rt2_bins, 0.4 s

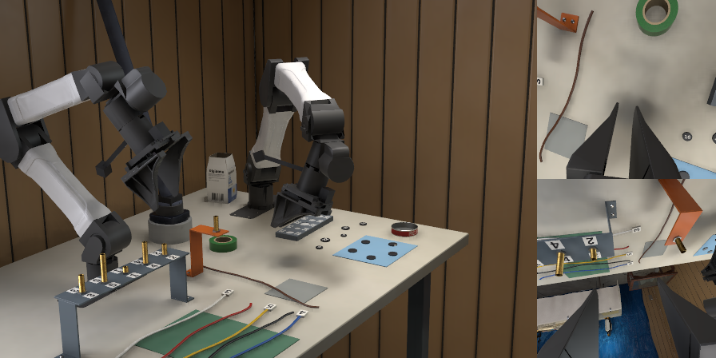R 201 -275 199, 60 14 -79, -14 99 7, 75. L 289 -5 85, -28 -23 -93, 0 97 -24, 21. Camera 1202 -1544 686, -50 82 -27, 86 51 -2

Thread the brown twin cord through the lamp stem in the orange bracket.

0 128 129 129 129 127 129 0 98 62 108 109 154 126 185
